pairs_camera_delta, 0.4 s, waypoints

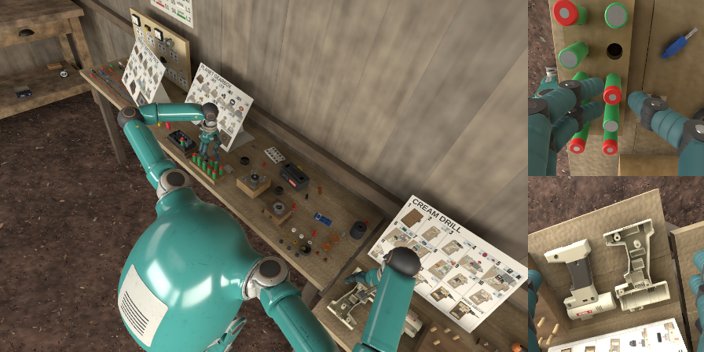R 299 361 883, -12 68 73, -51 -67 54, 126, tips 0 -75 146, 12 74 147, -12 74 147. L -247 -103 1410, -11 68 72, 69 -47 55, 20, tips 0 19 146, 12 -18 147, -12 -18 147. Base. Camera 1075, 11 -68 -73

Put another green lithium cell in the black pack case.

R: position x=+0 y=+0 z=+0 thumb thumb_x=+0 thumb_y=+0 thumb_z=+0 | L: position x=+1 y=+17 z=+12 rotation rx=+0.0 ry=+0.0 rz=+0.1 grip=-1 thumb thumb_x=+0 thumb_y=+0 thumb_z=+0 index index_x=+0 index_y=+1 index_z=+0 middle middle_x=+0 middle_y=+0 middle_z=+0 | base forward=+0 left=+0 turn_left=+0.0
